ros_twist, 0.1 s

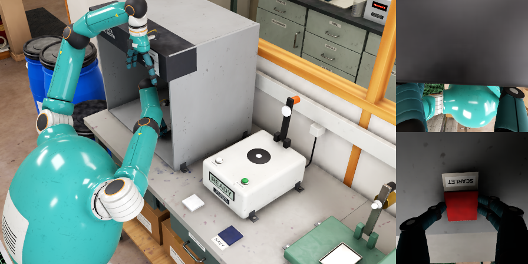R 495 244 33, 13 0 -99, -1 -100 0, 57, tips 0 -38 145, 12 36 147, -12 36 147. L 361 90 439, 0 0 -100, 0 -100 0, 126, tips 0 75 145, 12 -74 147, -12 -74 147. Camera -303 -1089 1191, 49 63 -60, 79 -61 -1

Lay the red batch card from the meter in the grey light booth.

right_twist: {linear: {x: 0.000, y: 0.000, z: 0.000}, angular: {x: 0.00, y: 0.00, z: 0.00}}
right_gripper: {position: 0.042}
right_thumb: {thumb_x: 0.000, thumb_y: -0.010, thumb_z: 0.005}
right_index: {index_x: 0.000, index_y: 0.000, index_z: 0.000}
right_middle: {middle_x: 0.000, middle_y: 0.000, middle_z: 0.000}
left_twist: {linear: {x: 0.000, y: 0.000, z: 0.000}, angular: {x: 0.00, y: 0.00, z: 0.00}}
left_gripper: {position: 0.126}
left_thumb: {thumb_x: 0.000, thumb_y: 0.000, thumb_z: 0.000}
left_index: {index_x: 0.000, index_y: 0.000, index_z: 0.000}
left_middle: {middle_x: 0.000, middle_y: 0.000, middle_z: 0.000}
